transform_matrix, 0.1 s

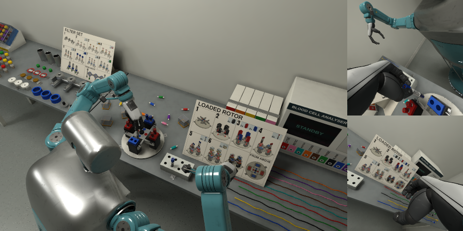R 399 -370 312, 0 0 -100, 100 0 0, 51, tips 15 14 124, 21 79 125, 4 80 125. L 397 93 228, 2 -1 -100, 4 100 -1, 7, tips 15 -36 124, 22 -57 125, 5 -59 125. Base. Camera 2 -539 1092, 48 48 -74, 70 -71 0
right matrix: 0.001 1.000 0.001 0.399 1.000 -0.001 -0.001 -0.370 -0.001 0.001 -1.000 0.312; gripper: 0.051; thumb: 0.015 0.014 0.124; index: 0.021 0.079 0.125; middle: 0.004 0.080 0.125
left matrix: -0.999 0.044 0.021 0.397 0.044 0.999 -0.006 0.093 -0.022 -0.005 -1.000 0.228; gripper: 0.007; thumb: 0.015 -0.036 0.124; index: 0.022 -0.057 0.125; middle: 0.005 -0.059 0.125
base: 0.000 0.000 0.000

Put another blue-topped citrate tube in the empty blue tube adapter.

right matrix: 0.002 1.000 0.001 0.399 1.000 -0.002 -0.002 -0.371 -0.002 0.001 -1.000 0.311; index: 0.022 0.080 0.125; middle: 0.004 0.081 0.125
left matrix: -0.982 0.188 0.014 0.387 0.188 0.982 0.000 0.128 -0.013 0.002 -1.000 0.215; gripper: 0.000; thumb: 0.017 -0.051 0.119; index: 0.021 -0.048 0.122; middle: 0.005 -0.054 0.123
